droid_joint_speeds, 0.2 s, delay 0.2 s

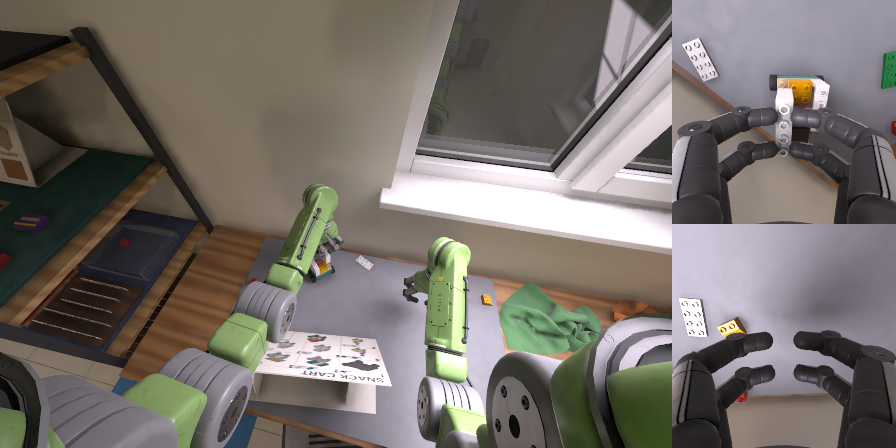R joints 16 -18 35 88 132 131 43, 404 -289 110, 0 0 -100, 29 96 0, 17, tips 18 -17 131, 18 16 130, -18 17 131, -18 -17 131. L joints -21 22 27 47 41 -120 -2, 571 12 146, 0 0 -100, -45 90 0, 10, tips 19 13 130, 18 -13 130, -18 -13 130, -18 13 130. Torso joints 826. Base. Camera 109 -6 886, 61 -3 -79, -5 -100 0

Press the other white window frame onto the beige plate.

[0.00, 0.00, 0.00, 0.00, 0.00, 0.00, 0.00, 0.86, 0.000, 0.000, 0.000, 0.000, 0.000, 0.000, 0.000, 0.000, 0.000, 0.000, 0.000, 0.000, -0.01, 0.00, -0.01, -0.01, -0.01, 0.01, 0.00, 1.00, 0.000, 0.000, 0.000, 0.000, 0.000, 0.000, 0.000, 0.000, 0.000, 0.000, 0.000, 0.000, 0.000, 0.000, 0.000, 0.00]
